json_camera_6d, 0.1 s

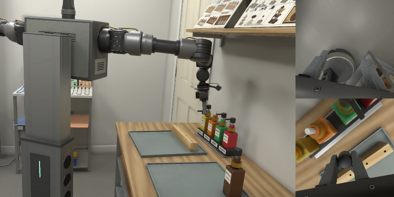R 324 71 1585, 9 98 19, -19 21 -96, 27. L -763 -119 1902, -7 97 23, 88 -5 47, 68. Base. Camera 598, 7 -97 -22
{"right": {"position": [0.324, 0.071, 1.585], "rotation": [0.978, -0.052, -0.203, -0.188, 0.207, -0.960], "gripper": 0.027}, "left": {"position": [-0.763, -0.119, 1.902], "rotation": [-0.464, -0.234, 0.854, 0.883, -0.045, 0.467], "gripper": 0.068}, "base": [0.000, 0.000, 0.000]}

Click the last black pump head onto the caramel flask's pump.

{"right": {"position": [0.375, 0.046, 1.607], "rotation": [0.966, -0.050, -0.254, -0.239, 0.200, -0.950], "gripper": 0.000}, "left": {"position": [-0.763, -0.119, 1.902], "rotation": [-0.464, -0.234, 0.855, 0.883, -0.045, 0.467], "gripper": 0.068}, "base": [0.000, 0.000, 0.000]}
